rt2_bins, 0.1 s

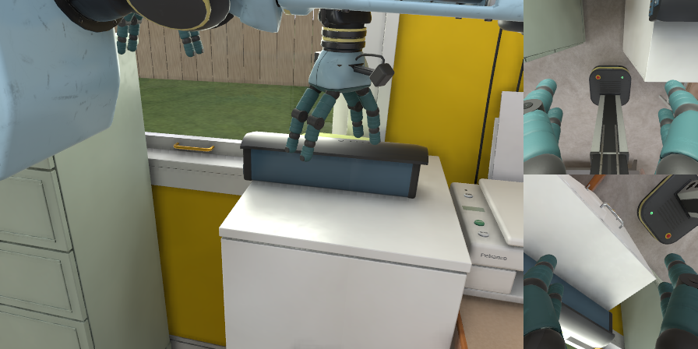R 372 -327 176, 2 2 -100, -72 69 0, 112, tips 19 -66 131, 19 66 131, -19 66 131, -19 -66 131. L 459 -3 293, 0 0 -100, 0 -100 0, 112, tips 19 66 131, 19 -66 131, -19 -66 131, -19 66 131. Camera -239 -380 383, 88 24 -40, 26 -96 0

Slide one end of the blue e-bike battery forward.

0 136 135 124 128 128 138 0 128 128 128 128 128 128 128 128 128 128 128 128 127 130 128 128 128 128 0 128 128 128 128 128 128 128 128 128 128 128 128
